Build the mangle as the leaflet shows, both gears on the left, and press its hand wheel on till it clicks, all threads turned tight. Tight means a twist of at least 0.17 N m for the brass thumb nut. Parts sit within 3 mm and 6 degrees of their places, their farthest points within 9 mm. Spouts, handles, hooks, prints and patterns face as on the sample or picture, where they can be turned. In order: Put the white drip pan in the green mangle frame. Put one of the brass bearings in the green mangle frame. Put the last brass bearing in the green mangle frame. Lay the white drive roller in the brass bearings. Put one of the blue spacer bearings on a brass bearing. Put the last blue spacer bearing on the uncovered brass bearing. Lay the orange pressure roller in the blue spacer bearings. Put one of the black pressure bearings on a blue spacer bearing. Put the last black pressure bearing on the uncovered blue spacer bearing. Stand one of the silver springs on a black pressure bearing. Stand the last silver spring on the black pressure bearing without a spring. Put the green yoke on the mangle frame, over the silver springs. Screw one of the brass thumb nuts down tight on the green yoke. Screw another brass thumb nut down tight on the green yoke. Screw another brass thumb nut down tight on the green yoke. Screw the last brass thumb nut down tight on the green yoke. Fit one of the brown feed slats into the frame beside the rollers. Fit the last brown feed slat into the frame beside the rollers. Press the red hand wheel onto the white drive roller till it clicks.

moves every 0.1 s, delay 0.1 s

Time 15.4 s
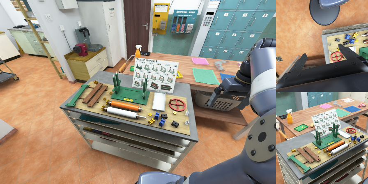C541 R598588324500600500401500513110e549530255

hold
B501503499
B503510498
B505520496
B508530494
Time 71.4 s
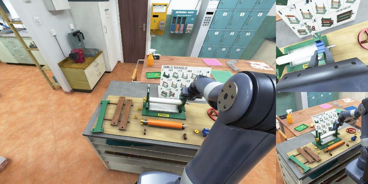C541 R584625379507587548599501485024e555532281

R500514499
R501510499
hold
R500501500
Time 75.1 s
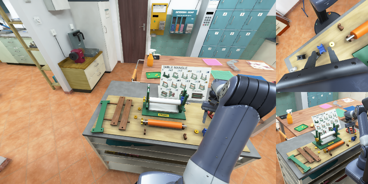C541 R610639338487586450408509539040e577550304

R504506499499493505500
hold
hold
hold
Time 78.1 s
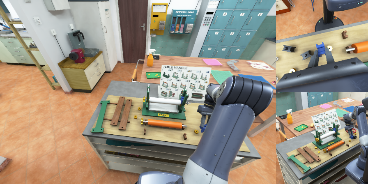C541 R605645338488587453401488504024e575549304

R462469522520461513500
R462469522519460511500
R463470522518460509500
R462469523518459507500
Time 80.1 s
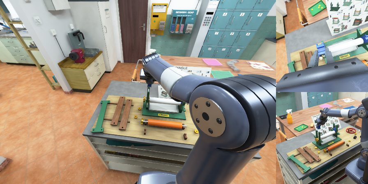C541 R522598388508583556599502483024e539530276

hold
hold
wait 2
R503500500
hold
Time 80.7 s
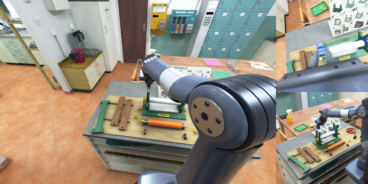C541 R522598389508582557599501485024e539530276

hold
hold
R500503499
R500507499
R501510499
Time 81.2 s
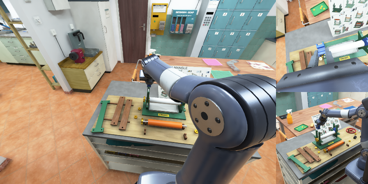C541 R522599389508582557599501485024e539530276

R501512499
R501519499
R500527500
R500532500
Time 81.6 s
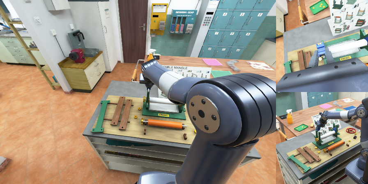C541 R522605389508582557599501485024e538531278

R501534499
R501533499
R501532499
R501527499
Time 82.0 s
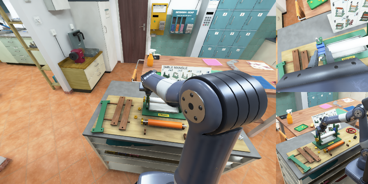C541 R522620389508582557599501485024e537533283

R501520499
R501515499
R500509499
R500505499
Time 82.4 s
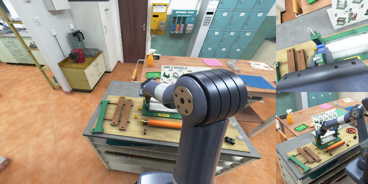C541 R522630389508582557599501485024e536534288

hold
hold
R501501499500500500510
R501501499500500500509
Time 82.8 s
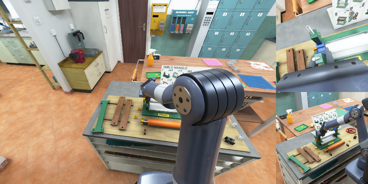C541 R522631389508582557599501485024e535535289

hold
hold
R501495497
R500488492
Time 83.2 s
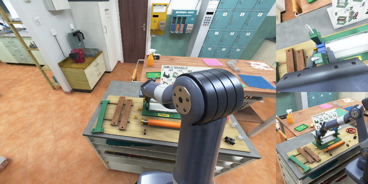C541 R522631389508582557599501485033e535535289

R499480486
R498474482
R501472479499502502523
R505472477497506504500
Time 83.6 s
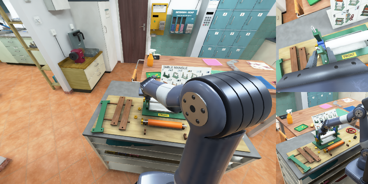C541 R521622383508582557599501485033e537532281

R512473475495514509500
R521474471491524515500
R527480468489531519500
R527491468488534519500
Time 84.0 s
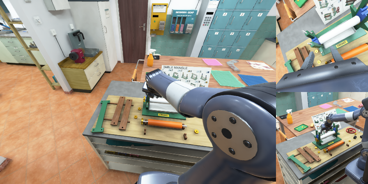C541 R528611371507588547590515459056e541528269

R524509472487535517500
R521528477486536515500
R519542479486538513500
R517545480486537510500
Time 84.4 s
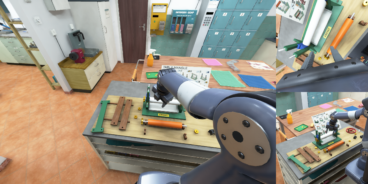C541 R537618360503596526551521417056e543528266

R516544479486537508500
R516543480486536506500
R513537484489530504500
R508526490493518501500
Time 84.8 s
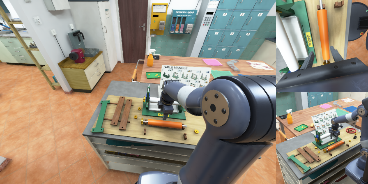C541 R544637351500600505498505400056e544530277

R504516494496509500500
R502506497499503500500
hold
hold
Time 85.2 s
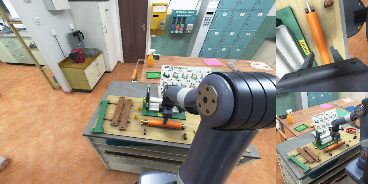C541 R545643349500600500485500401056e545532283

hold
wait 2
R500499501
hold
R500500500
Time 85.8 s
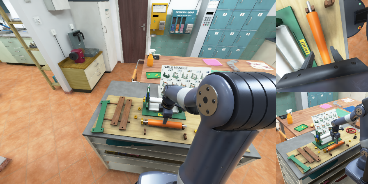C541 R545643350500600500485500401056e545532283

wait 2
R500507499
R500514499
R500522499
R500526499
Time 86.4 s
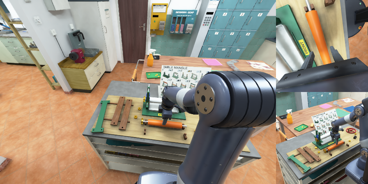C541 R545646350500600500485500401056e545533285

R500524499
R501519500
R501514500
R500508499
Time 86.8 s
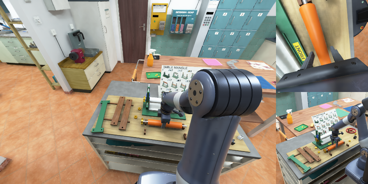C541 R545656349500600500485500401056e545536292

R500504499
hold
hold
R501499499500500500478
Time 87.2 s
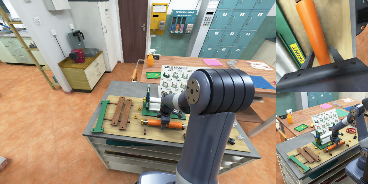C541 R545659349500600500485500401056e545536294

hold
hold
R500499500
hold
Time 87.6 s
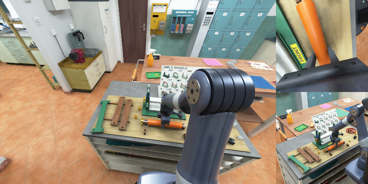C541 R545659350500600500485500401040e545536293

hold
hold
R500499499501500500490
hold
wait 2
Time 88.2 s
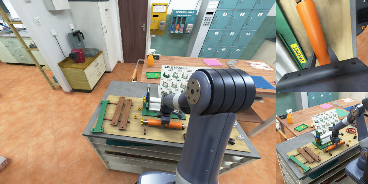C541 R545659349500600501485501401039e545536293

hold
R500489500
R501478502
R502464507
R502453512
R502448516
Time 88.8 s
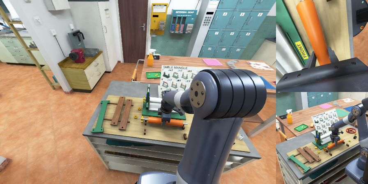C541 R545651351500600501485501401039e545534288

R503447519
R504447520
R504446520
R503447519
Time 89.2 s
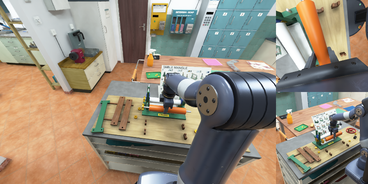C541 R546628359500600501485501401039e545532282

R503449520
R504456529499500500500
R505466537
R506480545
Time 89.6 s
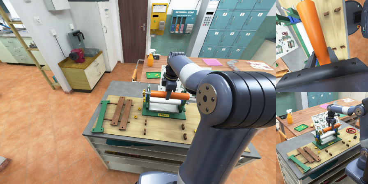C541 R548607369500600500485500401039e546533285

R507493543
R505506528
R502512512
R501508503
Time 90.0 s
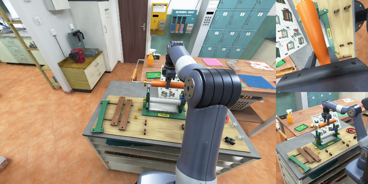C541 R550604385499600499486499401039e547541301

hold
hold
R500498498
hold
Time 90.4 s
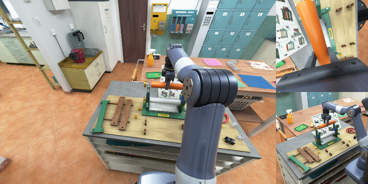C541 R550607386500600500486500401039e547541302

R500498499
R500503499
R500509498
R501514498
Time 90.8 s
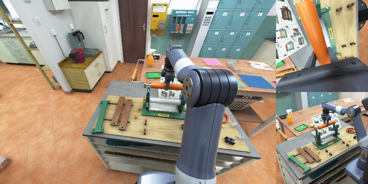C541 R550609386500600500486500401039e547541302

R501518499501501501500
R501521499
R501521498500500500500
R500521498
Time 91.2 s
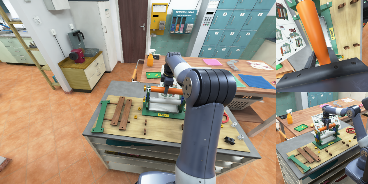C541 R550618386498600500485500401039e547542303

R500521498
R500516499
R501511499
R501507499
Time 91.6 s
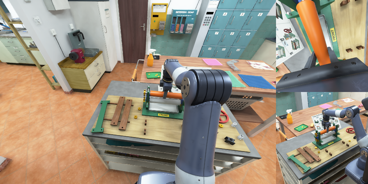C541 R550627386499600500485500401039e547543305

R501507498
R500507498
R500506499
hold
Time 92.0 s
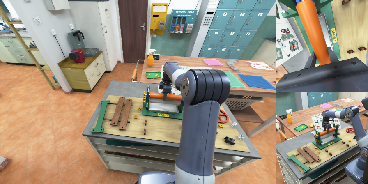C541 R550631386499600500485500401039e547544306

R500499499
hold
hold
R501500499500500501510
R501500499500500501509
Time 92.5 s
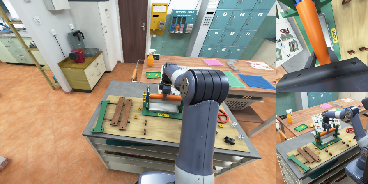C541 R550632386499600500485500401039e547544307

hold
hold
R500494498
R500484498
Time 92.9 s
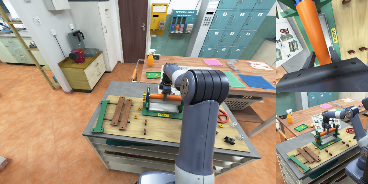C541 R550632386499600500485500401048e547545307

R500473498
R501465498
R508469490500501500492
R519482477500503500500
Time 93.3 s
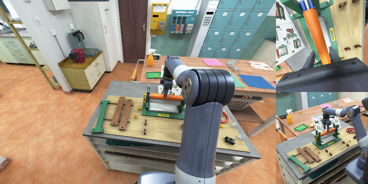C541 R550620386499600500485500401048e547542304

R527494466500504500500
R532504459500505500500
R534509456500505500500
R534510456500505499500
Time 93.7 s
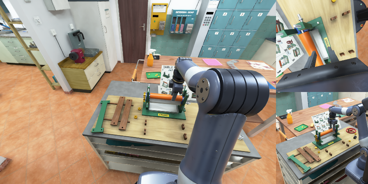C541 R562619371499600501478500402040e550536292

R534509456500505499500
R533509457500505500500
R534510456499505500500
R534510457499505500500
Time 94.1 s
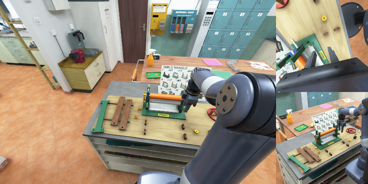C541 R577623352499600501471501404040e553531279

R535510458500505499500
R535510460500505499500
R539511465499505500500
R546513475499505500500
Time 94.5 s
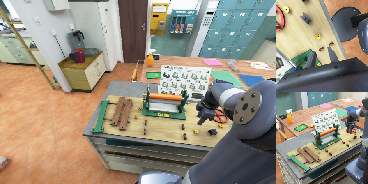C541 R592628334499600501464501407040e554529270

R551514483499505499500
R552514488500505499500
R553514490500505499500
R553514490500505499500
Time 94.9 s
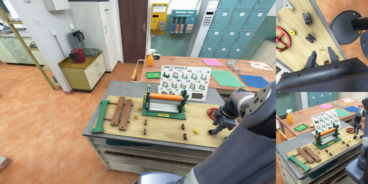C541 R614634327499600501457500410040e563531273

R553514490500505499500
R551513490500504500500
R542514492500504500500
R529514494500503499500
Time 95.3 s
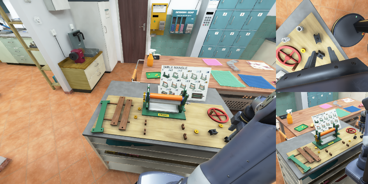C541 R636640322499600501451500413040e577537278

R516510497
hold
hold
R499499500
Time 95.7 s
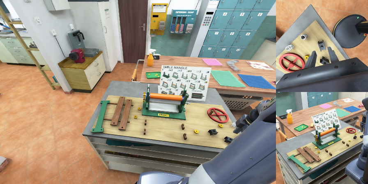C541 R642644321500600501449501414040e583540280

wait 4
R499499500
hold
R499500500
hold
R499501500
R500508500
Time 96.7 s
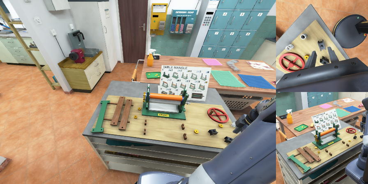C541 R642644321500600501449501414040e583540280

R500517500
R500523500
R499525499
R499519499
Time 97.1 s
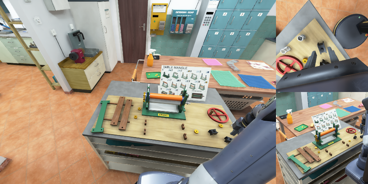C541 R642652321500600501449500414040e586542282

R499511500
R500504500
hold
hold
